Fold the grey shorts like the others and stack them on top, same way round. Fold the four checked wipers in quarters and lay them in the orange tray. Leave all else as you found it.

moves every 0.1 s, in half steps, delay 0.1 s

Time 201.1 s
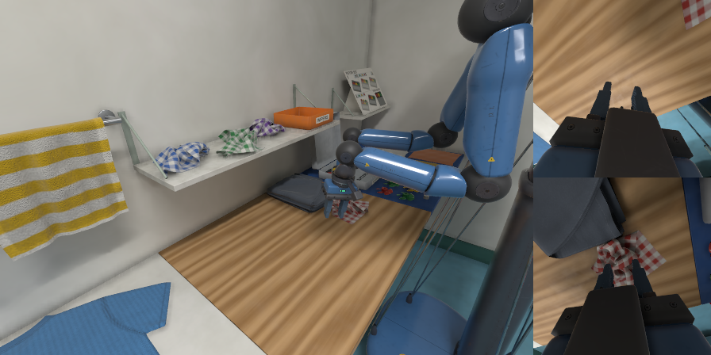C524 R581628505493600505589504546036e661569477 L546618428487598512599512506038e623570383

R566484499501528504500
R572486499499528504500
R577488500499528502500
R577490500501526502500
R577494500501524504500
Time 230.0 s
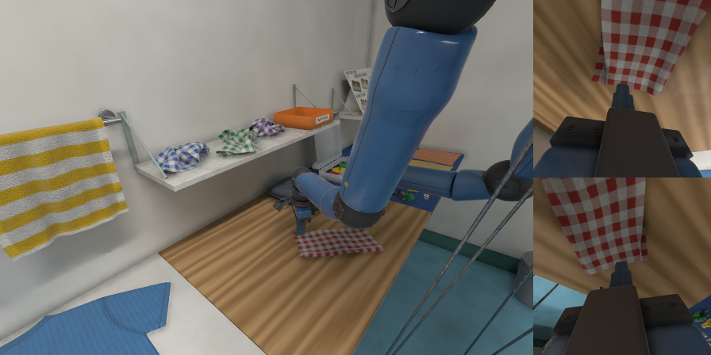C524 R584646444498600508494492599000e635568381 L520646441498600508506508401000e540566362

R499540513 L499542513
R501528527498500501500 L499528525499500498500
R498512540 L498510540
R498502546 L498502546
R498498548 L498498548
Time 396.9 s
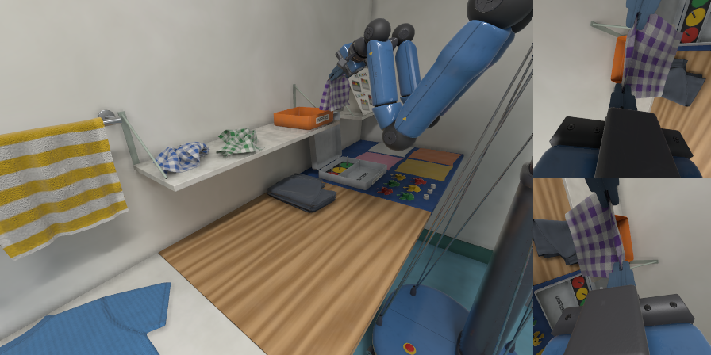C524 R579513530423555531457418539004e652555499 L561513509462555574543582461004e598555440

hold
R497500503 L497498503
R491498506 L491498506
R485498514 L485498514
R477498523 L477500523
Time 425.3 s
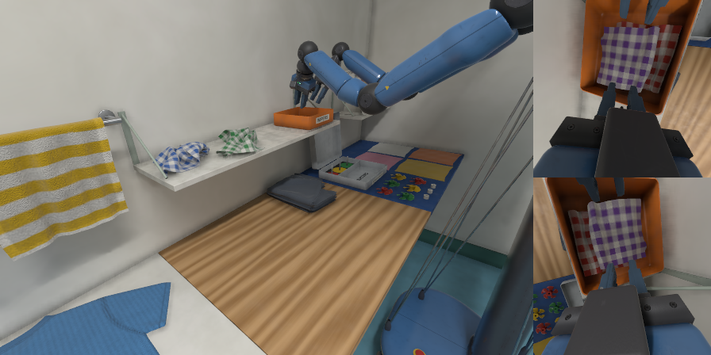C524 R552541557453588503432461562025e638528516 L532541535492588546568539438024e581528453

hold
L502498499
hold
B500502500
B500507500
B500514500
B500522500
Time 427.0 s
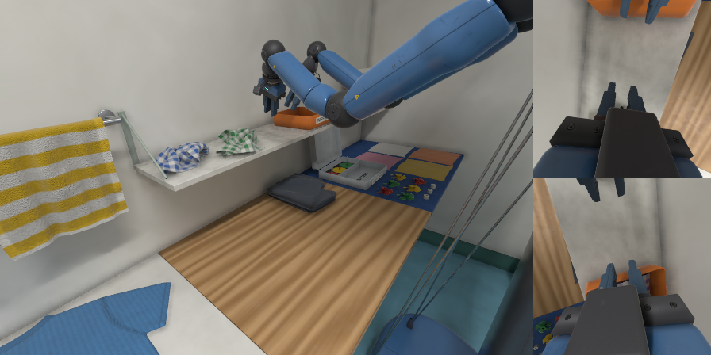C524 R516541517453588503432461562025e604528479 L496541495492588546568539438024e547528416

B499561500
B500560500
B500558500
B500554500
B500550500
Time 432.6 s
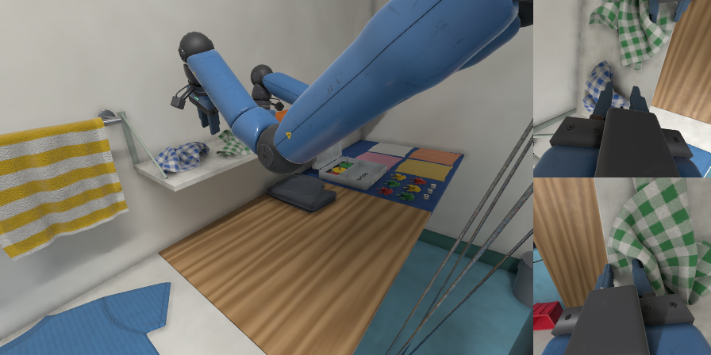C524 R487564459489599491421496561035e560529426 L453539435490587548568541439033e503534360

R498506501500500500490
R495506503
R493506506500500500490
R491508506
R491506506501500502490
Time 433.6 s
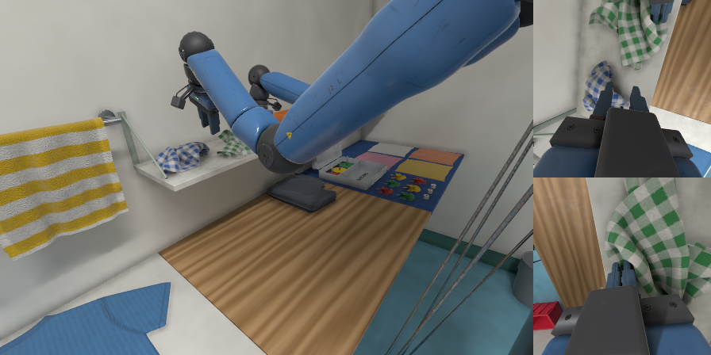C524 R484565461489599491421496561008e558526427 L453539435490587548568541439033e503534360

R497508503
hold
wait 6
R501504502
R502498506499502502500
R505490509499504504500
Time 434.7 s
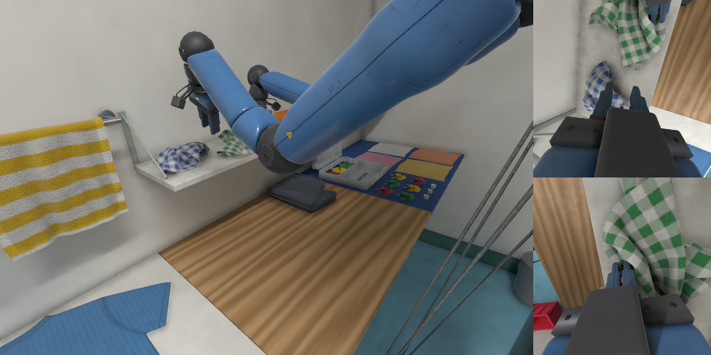C524 R484564462489599491421496561008e557525428 L453539435490587548568541439033e503534360

R509480512499506504500
R516476521499504504495
R525480531499504504500
R530486535 L502498499
R531490539501500502500
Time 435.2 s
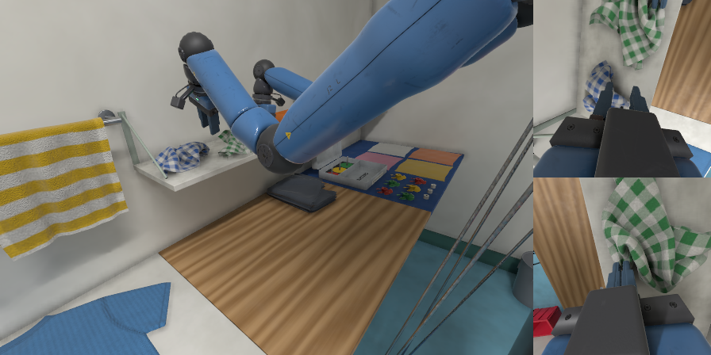C524 R488560468484598491424494565002e561527431 L453539435490587548568541439033e503534360

R530492544
R530494544
R532496541
R533498539
R534498541
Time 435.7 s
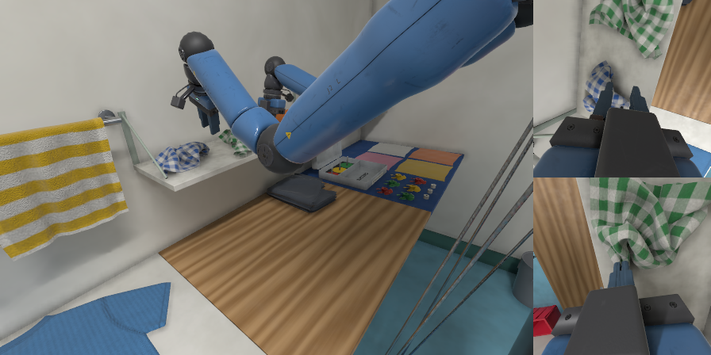C524 R497558480483598491424493564002e565527437 L453539435491587548568541439033e503534360

R534498541
R534500541
R532500541
R531500539
R530502535
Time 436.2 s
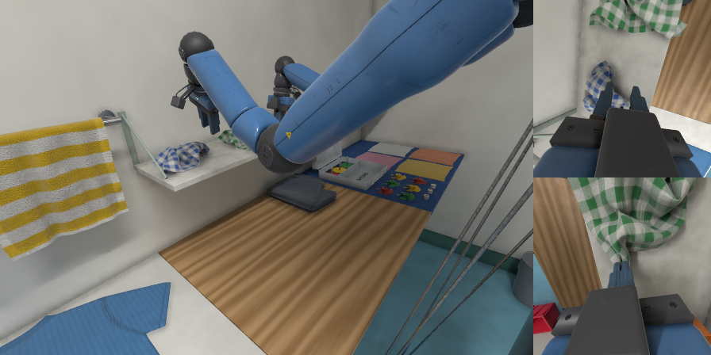C524 R505558490483598491424493564002e569526442 L453539435490587548568541439033e503534360

R525502531
R519500524
R514500515
R508500508
hold
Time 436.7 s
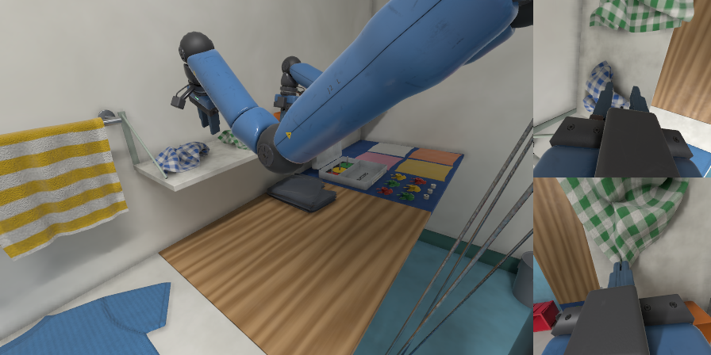C524 R511559498483598491424493564002e572525446 L453539435490587548568541439033e503534360

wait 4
R500500500
hold
hold
L503498497501500502500
R503500503 L509498495503500505500
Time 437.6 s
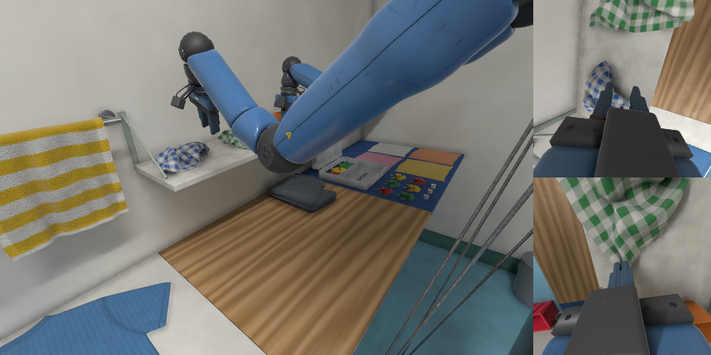C524 R511559498483598491424493564002e572524446 L453539435490587548568541439033e503534360

R506500507500502500500 L521500492505498509500
R508498508 L528500488506494515503
R511498511502502501500 L536500488510494520500
R514498515503502503500 L544500486511494524500
R514498515 L548502487511492524500
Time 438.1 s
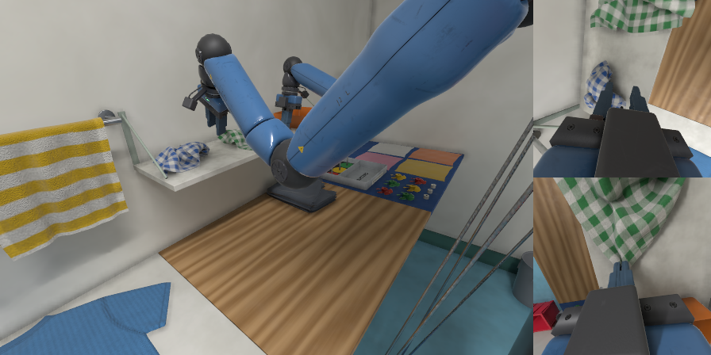C524 R513559501483598492425492565002e573524447 L458539433479583552564552443035e511542356

R514498513502502501500 L549504489511490526500
R512500515502504501500 L547506491513492525500
R512500515 L548506493513492525500
R512500515 L549508497513490525500
R512500515 L552512500513490525503
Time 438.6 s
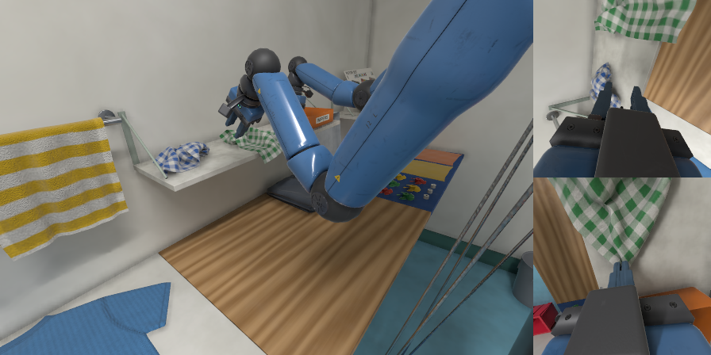C524 R516559505481598494426490567002e575525449 L472540430455568558553572456036e528555346

R514498515 L554518502513492524500
R514498515 L555524504512492522500
R512500513 L552530509512490522500
R509500512 L549532512512492520500
R509500512 L547532512511492518500
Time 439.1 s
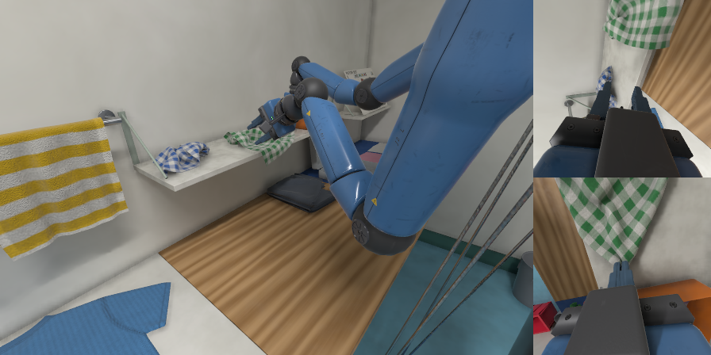C524 R520559509481598494426490567002e577523451 L487546431436549560538587469039e543563333

R509500510 L542532511511492518500
R508500508 L536530511508494514500
R506498507 L528522511507496511500
R503498505 L519514507504498507500
L511510503503498505500
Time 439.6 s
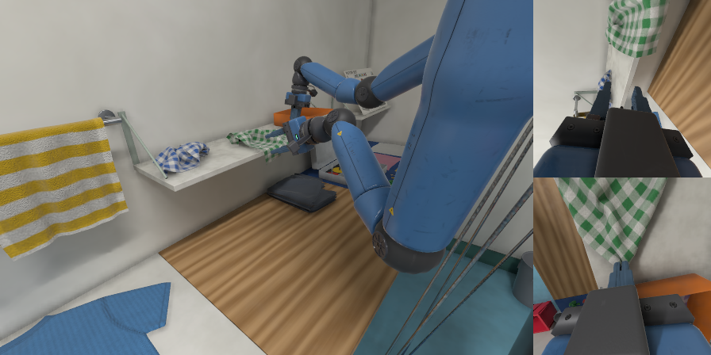C524 R522559512481598494426490567002e578523453 L498554434426533559526594480039e549564326

hold
R500500500 L500500500500500500500
L500498500
hold
hold
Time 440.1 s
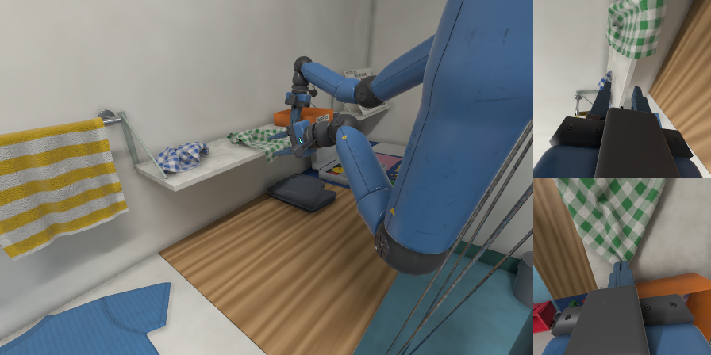C524 R522559512481598494426490567002e578522453 L499555435425531559524595481039e549565326

hold
hold
hold
hold
hold
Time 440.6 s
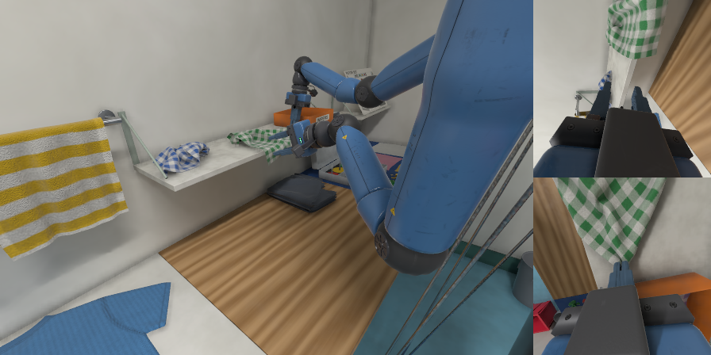C524 R522559512481598494426490567002e578522453 L499555435425531559524595481039e549565326

hold
hold
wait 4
R500498500502500501500 L500500500501500502500
R500498500503500503500 L501500502503500505503
R502498499503500505500 L504500507508502508500
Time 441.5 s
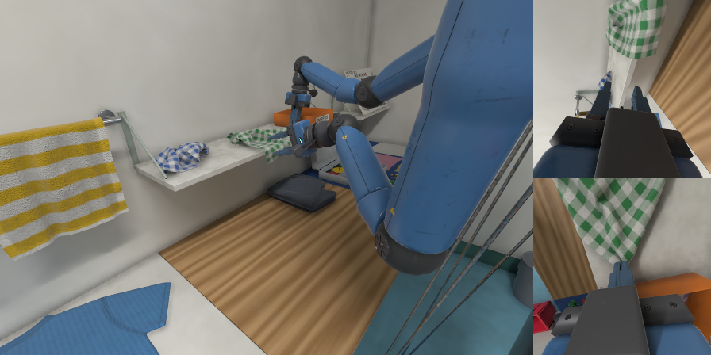C524 R522559512480598495426489567002e578523452 L499555435425530559523596482039e549565325

R502500499505500505500 L505502509512502513506
R499498498506500509500 L503502512515502519500
R499498498509500510500 L504502515518502522503
R502498499509502510500 L507502517520502521500
R502498499509500510500 L507502517521502523500
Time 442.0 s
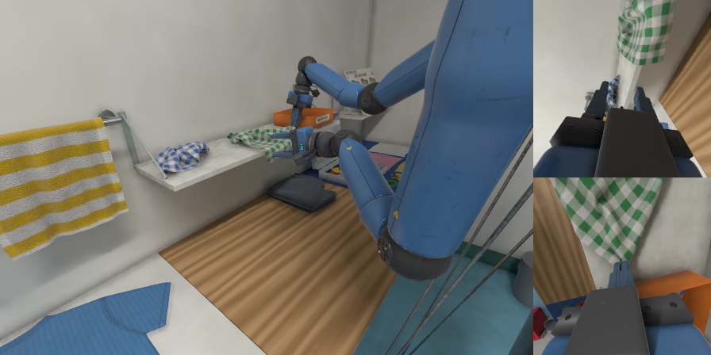C524 R522559512474597500427481566002e581528450 L500556438423512562509599493048e550565323

R500498500509500512500 L507502517521502525500
R500498500509500512500 L509500516521502525505
R502498499511500510500 L509500516521502523500
R502498499511500510500 L508502514521502523503
R500498500509500512500 L508502514521502525500
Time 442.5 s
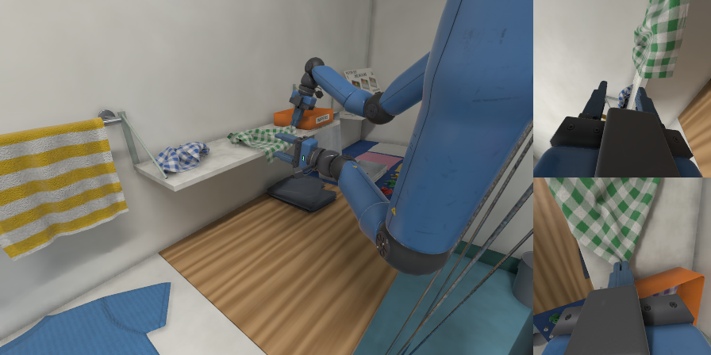C524 R523558512464593509430467563002e585535446 L502556443425481563486598513053e550564326

R500496500509500512500 L508502514521504525500
R502498499509500510500 L510500514521504523500
R502498499509500510500 L510500514518502522504
R499496498508500508500 L509500512515502519500
R499496498506500507500 L506502509512502515500
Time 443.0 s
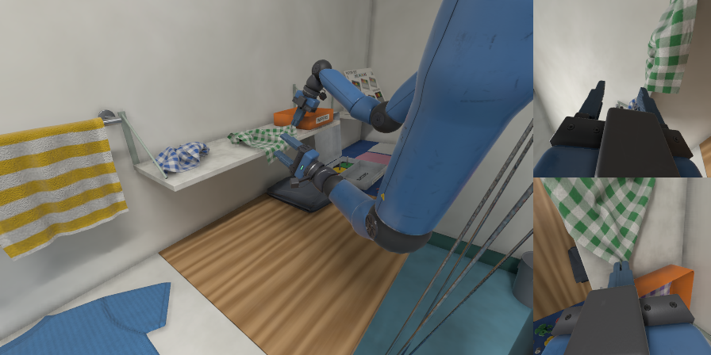C524 R523557512455588517434454560002e589541442 L504557447434453558465588532060e548562336

R500498500503500505500 L503502505509502510500
R500498500503500503500 L502498501506500507500
R501500498 L502498499503500503500
hold
hold
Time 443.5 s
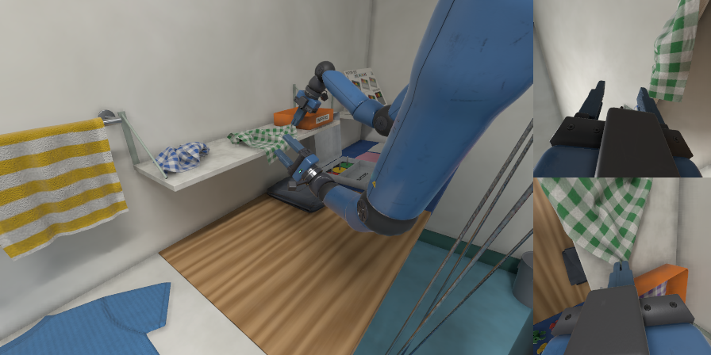C524 R523557512452585520436450558002e590543440 L505558449440442555457582539060e547560343

hold
R500498500 L500502500
Re497504503 L500506500e500506500
R500498500e497508505 L500512500e499514498
Re496514507 L500520500e499522498
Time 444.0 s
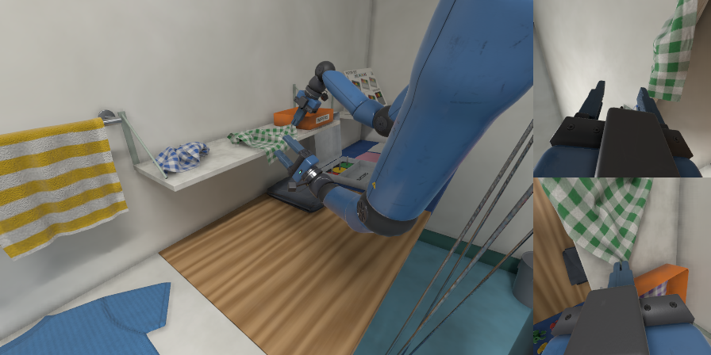C524 R523557512452585520436450558002e590543440 L505559449440442555457582539060e547560343

Re494516510 L500524500e500528500
Re492520510 L500530500e499532498
Re493520512 L500534500e499536498
Re491522513 L500536500e499538498
Re491522513 L500538500e499540498
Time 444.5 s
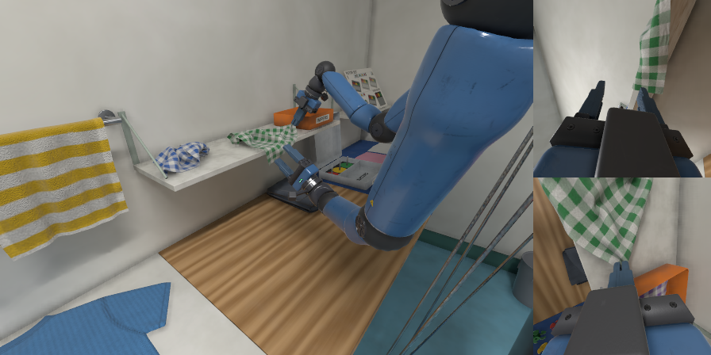C524 R523557512452585520436450558002e588549443 L505567449440443555457582539060e547568343

Re492522515 L502538499e499540498
Re491522513 L502536499e499540498
Re491520513 L499536498e499538498
Re493518512 L499532498e500534500
Re494514510 L500528500e500528500
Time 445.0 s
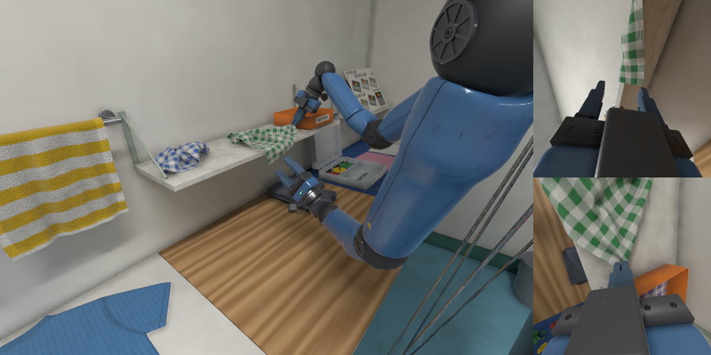C524 R523557512452585520436450558002e586555446 L505578448440443555457582539060e547579343

R500500500e496512507 L500522500e500522500
Re497508505 L500516500e500516500
R500500500 L502510499e500510500
hold
hold
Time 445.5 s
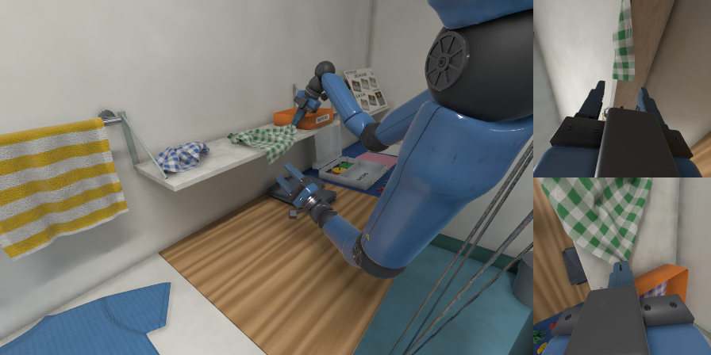C524 R523557512452585520436450558002e585558448 L505583449440443555457582539060e547585343

L498498501
L495496503
L491494506
L488492509
L485486514
L480484520
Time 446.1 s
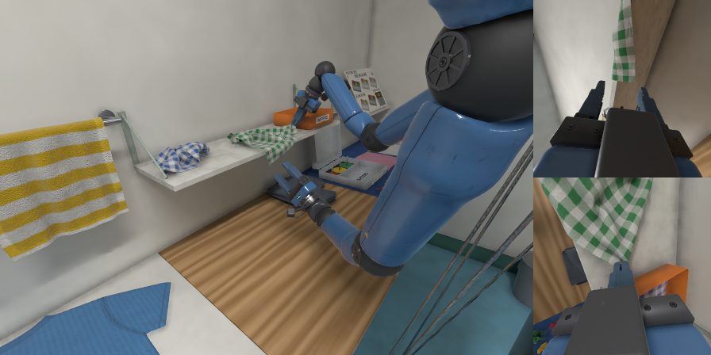C524 R523557512452585520436450558002e585558448 L504581450440442555457582539060e547584344

L479482520
L479482520
L479482520
L480482518
L483486515
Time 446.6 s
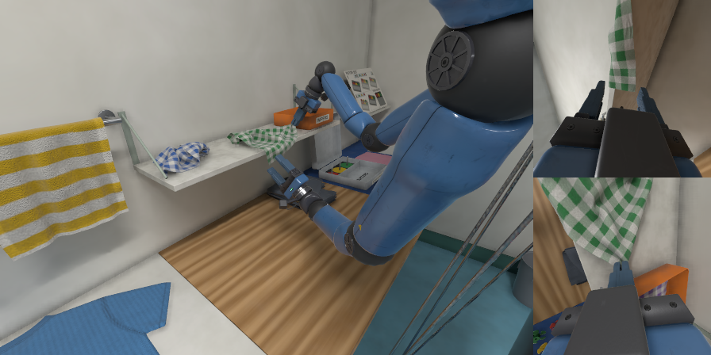C524 R523557512452585520436450558002e585558448 L498576456440442555457582539060e544582350

L487488512
L491492506
L497496503
L499498502
hold
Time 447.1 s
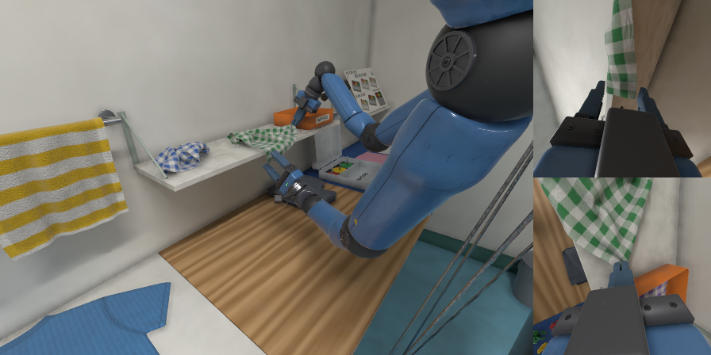C524 R523557512452585520436450558002e585558448 L494574459440443555457582539060e543580352

hold
L499498498500500500488
hold
L502500499
L502500499
hold
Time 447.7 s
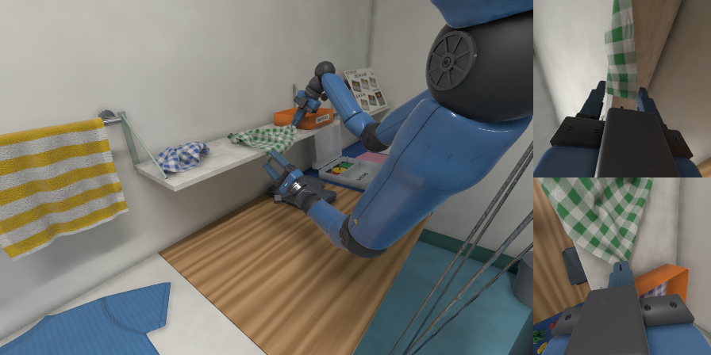C524 R523557512452585520436450558002e585558448 L494574459440443555457582539050e543580352

hold
L500500500500500500488
hold
hold
L500498500500500500488
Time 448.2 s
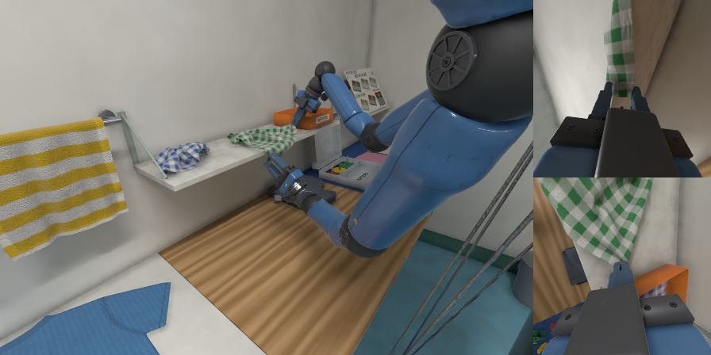C524 R523557512452585520436450558002e585558448 L494574459440443555457582539036e543580352

hold
hold
L499500498500500500488
hold
hold
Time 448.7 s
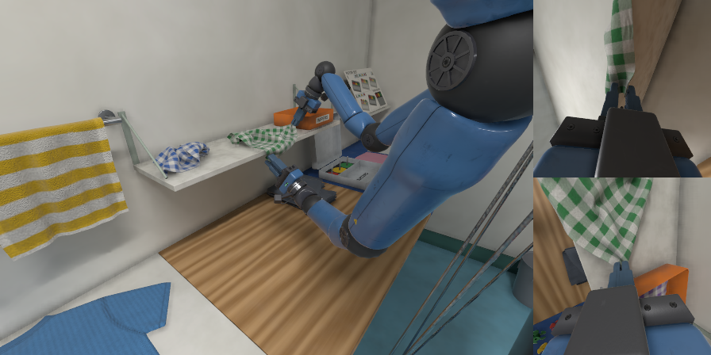C524 R523557512452585520436450558002e585558448 L494574459440443555457582539012e543580352

L502498499500500500488
hold
hold
L500500500
hold
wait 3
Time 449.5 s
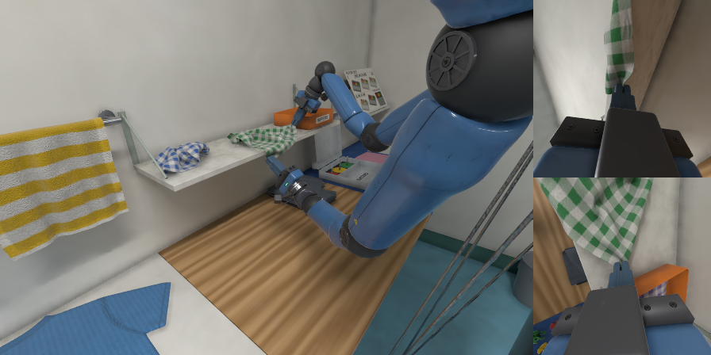C524 R523557512452585520436450558002e585558448 L494574459440443555458582539002e543580352

R503496497 L503498497497500497500
R505494497501500502500 L505494495495500495500
R511490493503500503500 L510490489492500492500
R516486490503498505500 L514488484488502487500
R522482488504498507500 L517482477483504482500
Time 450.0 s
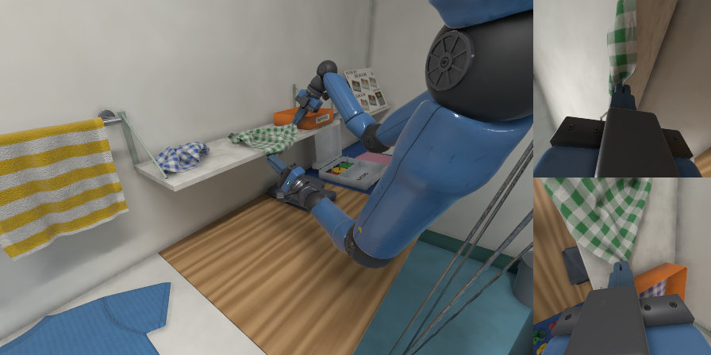C524 R524556511450584521437448557002e586559448 L496572457437449558462586534002e544582348

R525480485504498507500 L518478474478504481500
R524484481504498507500 L518476474478504479500
R523488479505498509500 L515474477477504477500
R523492479505498509500 L511474480477508477500
R521494478505500509500 L509474481478512479500
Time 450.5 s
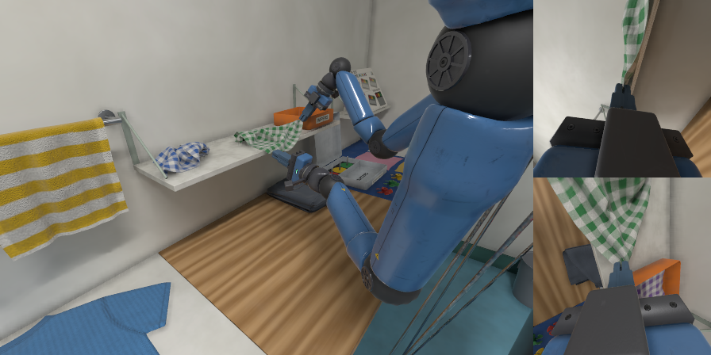C524 R531551506443579524440441554002e590563446 L500566451432476569482597517002e548588332

R520498476503500510500 L507472481480512479500
R520498476503498512500 L505470480479512477500
R520496476505498511500 L503474481477512477500
R520496474505500509500 L504476482477512477500
R521498471505500509500 L502478483477514477500
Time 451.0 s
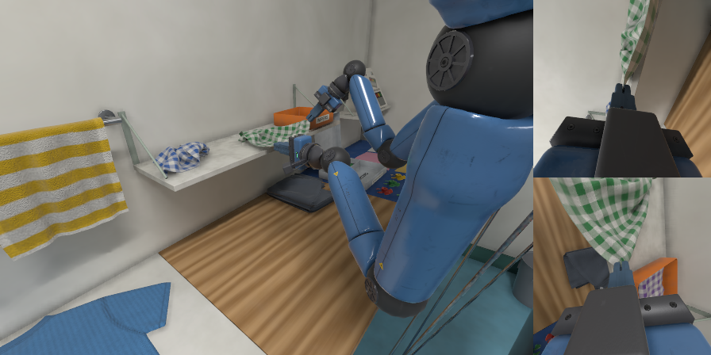C524 R537551500436572526446433551002e597570441 L502558445439505579505600498002e548589327

R521498471505500509500 L500482484477514477500
R521498470505500509500 L498486484479514477500
R520500466505500509500 L498488484479514477500
R519502464504500507500 L495488481481514476500
R518502460502500508500 L492488479481512476500
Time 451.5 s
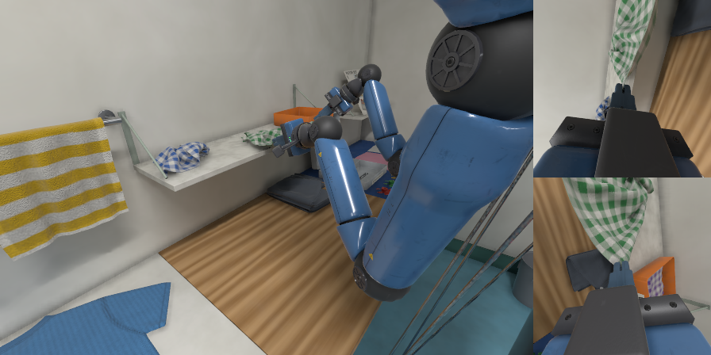C524 R543550491430565530452426548002e603577433 L502554440454533582524594476002e544588333

R518502458502502508500 L492490479479512477500
R516504458504502507500 L492494479481512476500
R513504463504500507500 L491496482485510481500
R511502470 L492496486488508485500
R507502479501500504500 L495498489491506488500
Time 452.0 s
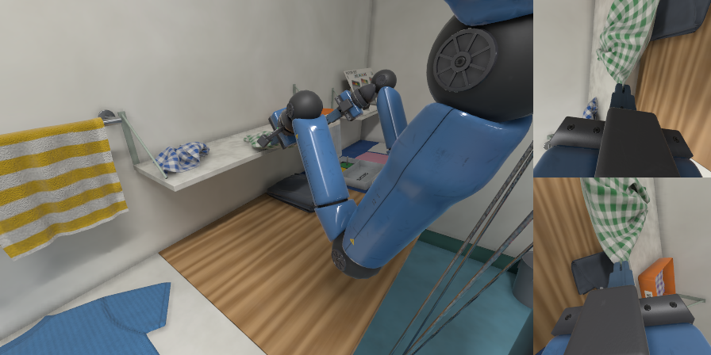C524 R548551479426559532458422546002e609584421 L499551435473555579540581457002e535583344

R503502489 L496500493494504493500
R503500495
R501498498
hold
R500500500
hold
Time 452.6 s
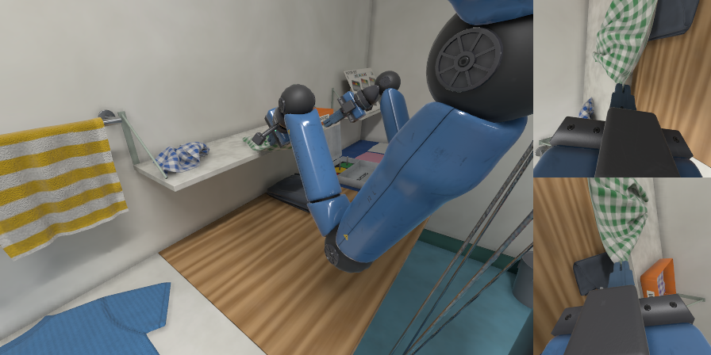C524 R548552478425558532459421546002e609585419 L499551434476558578541579454002e533582345

hold
R500494500 L500494500
R500482500e500482500 L500482500e501482502
R500466500e501466498 L502466499e500464500
R501454498e500456500 L502454499e499456502
R501452498e499456504 L501452498e497456505
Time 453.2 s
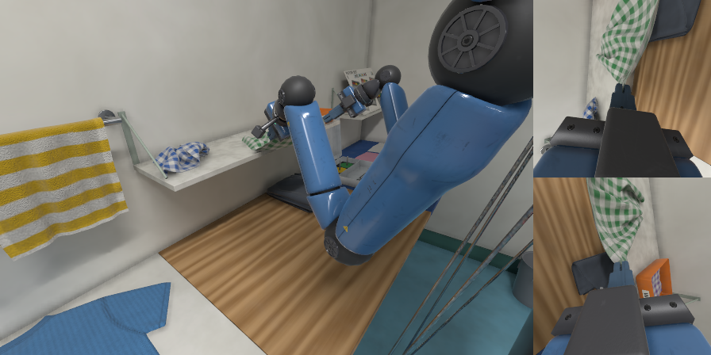C524 R548546478425558532459421546002e609581420 L499546434476558578541579454002e533578346

R500456500e499458502 L499456498e499458502
R500470500e504464491 L500468500e502464493
R500486500e506480490 Le502480493
L500498500
hold
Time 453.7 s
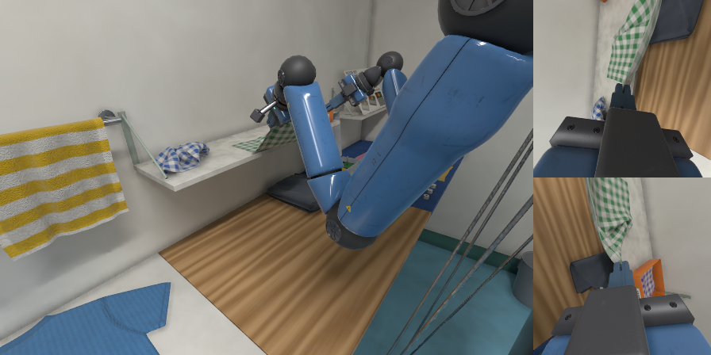C524 R548538478425558532459421546002e610571419 L499538434476558578541579454002e533568345

hold
hold
hold
hold
B500500498
B499500489
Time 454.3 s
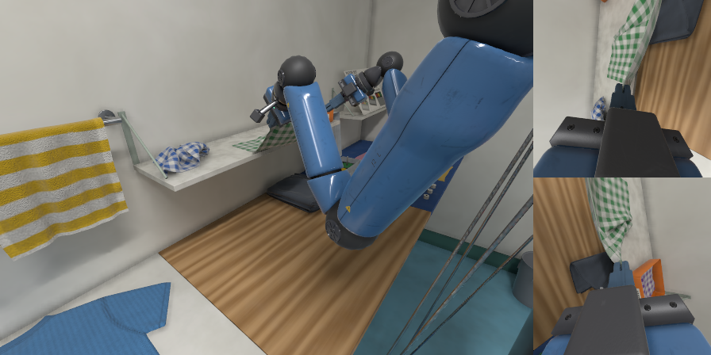C524 R548538478425558532459421546002e609571419 L499538434476558578541579454002e533568345

B497501475
B495501461
B494501449
B493501440
B492501434
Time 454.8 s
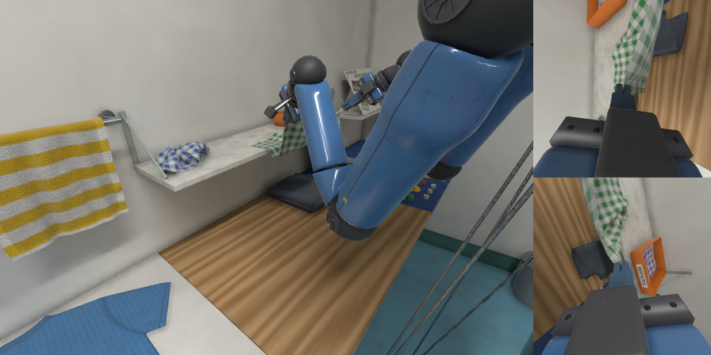C524 R569538482431558542465421551002e620571417 L514538445487558581534579449002e536568352

B492501430
B492502428
B492502430
B493501434
B494501441
